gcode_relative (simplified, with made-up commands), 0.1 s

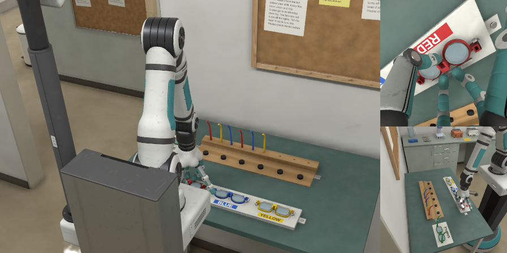R 396 89 40, 2 2 -100, 100 0 2, 27, tips 0 -21 147, 112 -37 130, 13 18 147, -13 17 146, -112 -37 129. Base. Camera -775 -559 1146, 74 40 -55, 44 -89 -5

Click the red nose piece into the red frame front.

G91 G1 X-2.9 Y0.1 Z3.3 A-0.4 B0.4 C0.0 S19.6
M100 (thumb) 0.0 3.0 0.0
M100 (middle) -2.9 -3.4 -0.5
M100 (ring) 2.0 -3.0 0.0
